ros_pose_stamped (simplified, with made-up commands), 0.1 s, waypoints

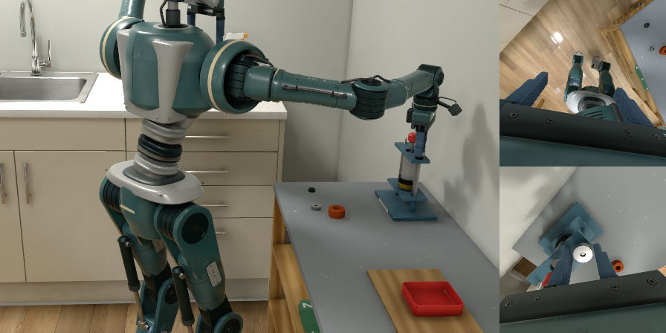R 517 -481 1024, 0 -1 -100, -94 -34 0, 36. L 260 126 1270, 0 0 -100, 0 -100 0, 110. Base. Camera -1093 -1340 1626, 68 64 -36, 69 -72 4
right_pose: {position: {x: 0.5168, y: -0.4813, z: 1.0243}, orientation: {x: 0.819, y: -0.574, z: 0.003, w: 0.003}}
right_gripper: {position: 0.0359}
left_pose: {position: {x: 0.2596, y: 0.1265, z: 1.2703}, orientation: {x: 1.000, y: 0.001, z: 0.001, w: 0.001}}
left_gripper: {position: 0.1100}
base: {forward: 0.0000, left: 0.0000, turn_left: 0.000}

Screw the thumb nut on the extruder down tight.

right_pose: {position: {x: 0.5164, y: -0.4820, z: 1.0243}, orientation: {x: 0.971, y: -0.239, z: -0.001, w: 0.004}}
left_pose: {position: {x: 0.2596, y: 0.1265, z: 1.2699}, orientation: {x: 1.000, y: 0.001, z: 0.001, w: 0.001}}
base: {forward: 0.0000, left: -0.0002, turn_left: 0.000}
